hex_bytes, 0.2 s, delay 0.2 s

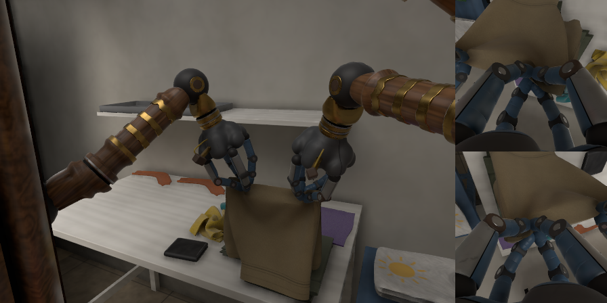R 176 283 677, -18 90 41, -26 -44 86, 8, tips 0 -13 177, 9 -2 180, 0 14 178, -10 6 172. L 37 282 750, 43 90 9, -85 44 -28, 2, tips 0 14 175, 12 5 178, -2 -7 177, -13 -3 174. Base. Camera 545, -1 25 97, 100 3 0

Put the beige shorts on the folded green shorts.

7558428D381D81D80EFFF8008008008008008008008008008008008007617BD8D17E38327F4FFF800800800800800800800800800800800800800800800
